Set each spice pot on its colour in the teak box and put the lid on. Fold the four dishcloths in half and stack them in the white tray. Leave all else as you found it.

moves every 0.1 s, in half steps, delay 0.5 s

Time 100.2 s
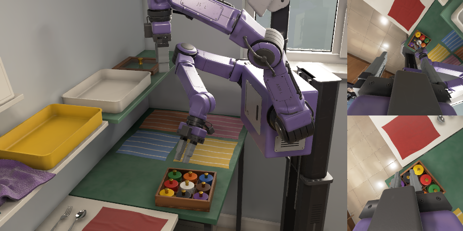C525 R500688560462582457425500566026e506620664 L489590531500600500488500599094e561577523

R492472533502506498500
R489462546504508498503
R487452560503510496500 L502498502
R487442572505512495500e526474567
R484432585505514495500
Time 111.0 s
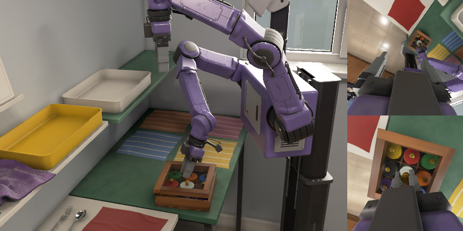C525 R503713578466594492478500598023e508615651 L489590531500600500488500599094e561577523

R506502501
R504506502
R504506502
R502506500
R502506500
R500506500
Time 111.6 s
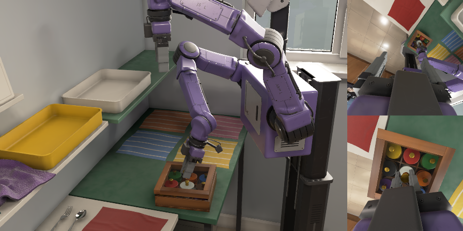C525 R503714578466594492478500597023e508616651 L489590531500600500488500599094e561577523

R500506500
R500506500
R502506500
R502506500
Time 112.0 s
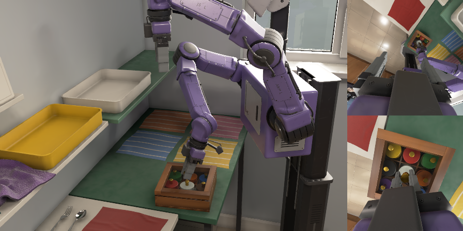C525 R504715578466594492478500597023e508616650 L489590531500600500488500599094e561577523

R502506500
R502510502e496512498
R500498500
hold
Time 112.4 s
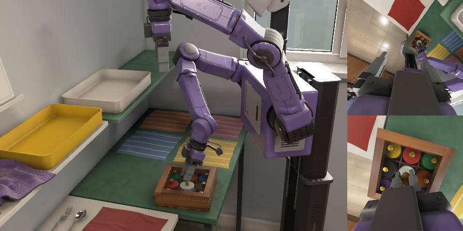C525 R504716578466594492478500597023e508617650 L489590531500600500488500599094e561577523

hold
hold
hold
hold
R502500500500500500527
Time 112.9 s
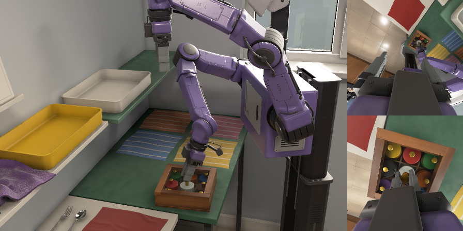C525 R504717578466594492478500597023e507617650 L489590531500600500488500599094e561577523

hold
hold
R500500502
hold
